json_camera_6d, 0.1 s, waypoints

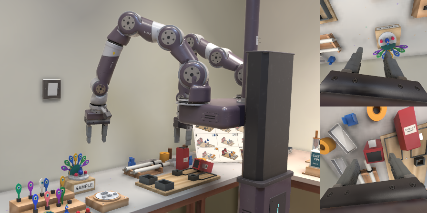R 113 178 1839, -2 99 11, 64 10 -77, 73. L -263 134 1492, -10 95 29, -91 3 -41, 52. Base. Camera 509, 2 -99 -10
{"right": {"position": [0.113, 0.178, 1.839], "rotation": [0.772, -0.052, 0.634, 0.636, 0.096, -0.766], "gripper": 0.073}, "left": {"position": [-0.263, 0.134, 1.492], "rotation": [0.398, 0.301, -0.867, -0.912, 0.027, -0.409], "gripper": 0.052}, "base": [0.000, 0.000, 0.000]}

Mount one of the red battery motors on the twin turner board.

{"right": {"position": [0.113, 0.177, 1.838], "rotation": [0.771, -0.045, 0.635, 0.636, 0.095, -0.766], "gripper": 0.073}, "left": {"position": [-0.263, 0.134, 1.491], "rotation": [0.398, 0.302, -0.866, -0.912, 0.027, -0.410], "gripper": 0.052}, "base": [0.000, 0.000, 0.000]}
